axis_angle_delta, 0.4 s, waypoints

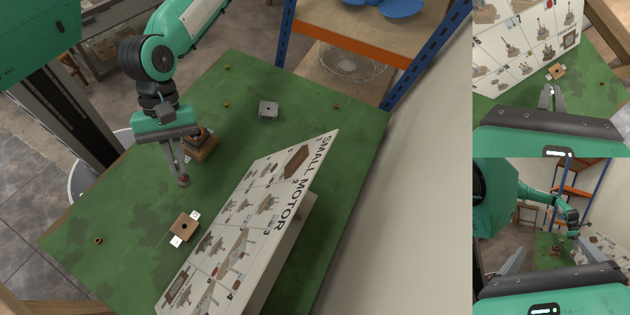R 323 -309 329, 14 99 -7, 90 -10 42, 110. L 567 -42 169, 36 -36 -86, -70 -72 0, 7. Base. Camera 795 -177 617, -27 42 -87, 84 54 0

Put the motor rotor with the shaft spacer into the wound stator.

right position: 0.0 0.0 0.0
left position: -7.1 12.2 3.5; rotation: 0.01 0.00 1.00 23.3; gripper: 0.0
base: 0.0 0.0 0.0
